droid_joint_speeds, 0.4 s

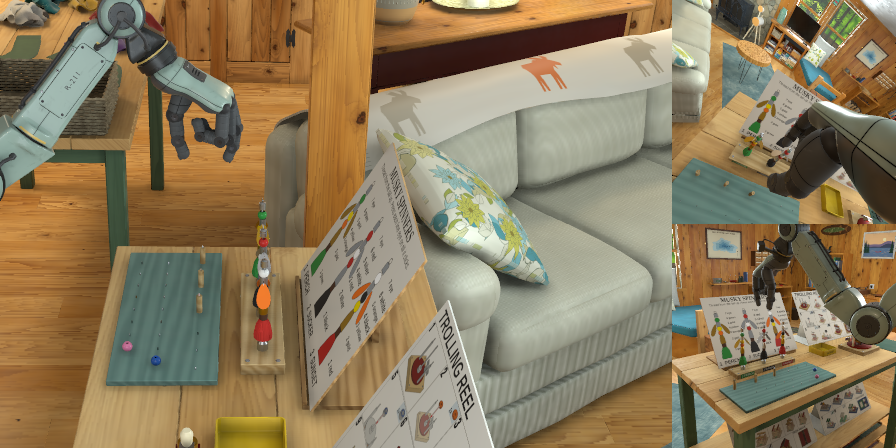R joints 2 35 106 -14 -105 18, 712 -47 1170, 2 3 -100, 89 -45 0, 34, tips 19 19 149, 19 92 150, 8 53 89, -14 49 80. Torso joints 755. Camera 200 -1578 1865, 39 80 -45, 91 -42 5

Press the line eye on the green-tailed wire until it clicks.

done
